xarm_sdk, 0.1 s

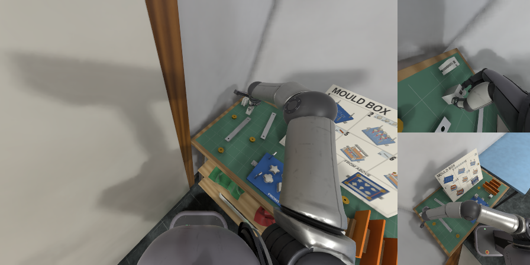R 672 -296 825, 0 0 -100, 76 -65 1, 11, tips 12 21 104, 13 53 105, 5 37 59, -8 34 53. Base. Head 0 54. Camera 124 -2 1348, 58 0 -81, 0 -100 0
arm.set_servo_cartesian([671.6, -296.3, 825.0, 179.7, 0.0, 49.7])
arm.set_gripper_position(117)
arm.move_thumb(12.3, 21.0, 104.4)
arm.move_index(13.4, 52.6, 105.5)
arm.move_middle(5.4, 36.9, 58.9)
arm.move_ring(-8.3, 34.1, 52.8)
base.move(0.0, 0.0, 0.0)
head.move(-0.1, 54.4)

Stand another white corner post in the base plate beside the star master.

arm.set_servo_cartesian([671.6, -296.2, 849.7, 179.7, 0.0, 49.7])
arm.set_gripper_position(0)
arm.move_thumb(14.6, 38.6, 99.3)
arm.move_index(15.5, 36.0, 99.8)
arm.move_middle(5.4, 36.9, 55.9)
arm.move_ring(-8.3, 34.1, 50.8)
